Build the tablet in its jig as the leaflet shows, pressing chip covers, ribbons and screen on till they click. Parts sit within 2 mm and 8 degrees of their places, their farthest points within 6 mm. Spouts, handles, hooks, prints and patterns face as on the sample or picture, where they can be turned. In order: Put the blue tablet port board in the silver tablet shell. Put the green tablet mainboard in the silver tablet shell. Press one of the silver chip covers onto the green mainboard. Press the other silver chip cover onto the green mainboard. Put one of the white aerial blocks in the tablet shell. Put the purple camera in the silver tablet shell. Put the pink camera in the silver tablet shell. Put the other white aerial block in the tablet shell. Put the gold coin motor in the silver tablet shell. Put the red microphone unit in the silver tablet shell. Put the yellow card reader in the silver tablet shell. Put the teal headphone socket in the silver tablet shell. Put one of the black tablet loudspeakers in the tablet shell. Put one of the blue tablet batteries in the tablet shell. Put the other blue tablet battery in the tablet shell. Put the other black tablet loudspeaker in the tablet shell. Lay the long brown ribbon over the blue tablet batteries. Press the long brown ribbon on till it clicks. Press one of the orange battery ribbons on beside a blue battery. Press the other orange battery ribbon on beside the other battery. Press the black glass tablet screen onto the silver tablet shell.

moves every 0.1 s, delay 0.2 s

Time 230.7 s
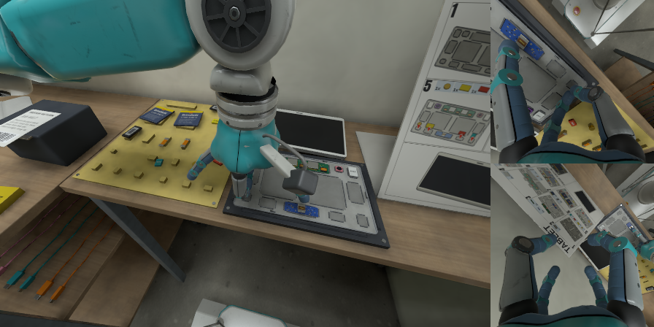C545 R563470308526596504406525523060t500463623i536500623m500536623r464500623e605422260 L500558293500600500476500403000t500505623i586500616m500495623r412500615e428511301 E513546

Lr501500500
L496496502t500499499i501500499m500503498r499500500
L491490506t500503499i505500497m500498499r496500497
L481488513t500507500i508500494m500493500r492500494
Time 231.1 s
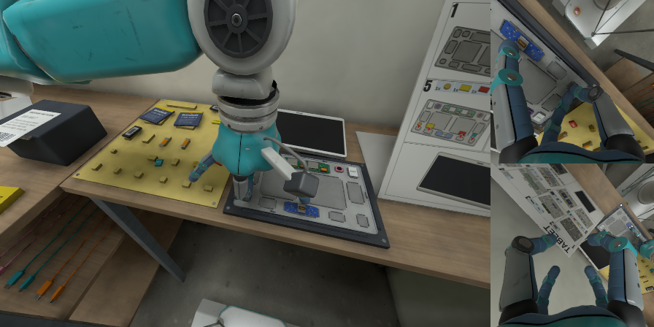C545 R563470308526596504406525523060t500463623i536500623m500536623r464500623e605422260 L500558293500600500476500403000t500505623i586500616m500495623r414500616e428512301 E513546

L469491522t500508501i508500494m500491501e467487505
L462496527t500505501i506500495m500493501e460486503
L460499529
L466503525r497500497
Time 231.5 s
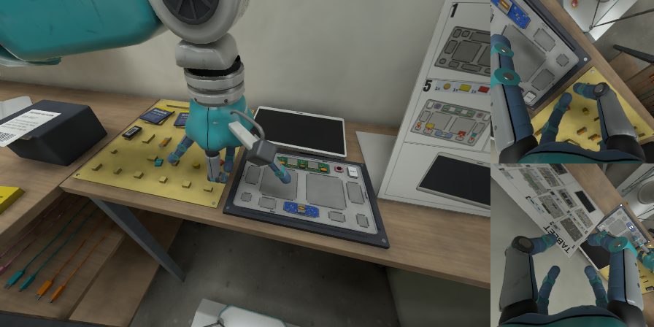C545 R563470308526596504406525523060t500463623i536500623m500536623r464500623e605422260 L489554300500600501476501403010t500512623i593500611m500489623r408500613e419508303 E513546

L476506517r497500497
L486506509r497500497
L495502503r498500498
Lr498500498
